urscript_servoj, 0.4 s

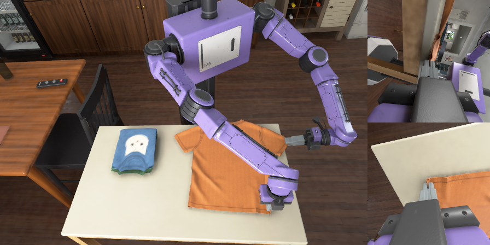R joints 87 4 62 29 -40 -88 79, 671 -138 29, 0 0 -100, -51 -86 0, 2. L joints 63 28 83 44 18 -116 6, 487 119 6, -51 -83 -22, -11 -18 98, 3. Torso joints 692. Base. Camera 856 -489 894, -60 24 -76, 46 88 -9
servoj([1.5203, 0.0646, 1.0738, 0.5087, -0.7010, -1.5280, 1.3735]) # right
rq_move(249) # right
servoj([1.1068, 0.4837, 1.4432, 0.7644, 0.3227, -2.0234, 0.1049]) # left
rq_move(248) # left
set_torso([0.692])
set_base([0.000, 0.000, 0.0000])

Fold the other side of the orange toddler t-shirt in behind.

servoj([1.4992, 0.0035, 1.0817, 0.3996, -0.6776, -1.5606, 1.3825]) # right
rq_move(255) # right
servoj([1.1757, 0.5710, 1.4117, 0.9293, 0.2213, -1.9133, 0.0925]) # left
rq_move(255) # left
set_base([0.000, 0.000, 0.0003])
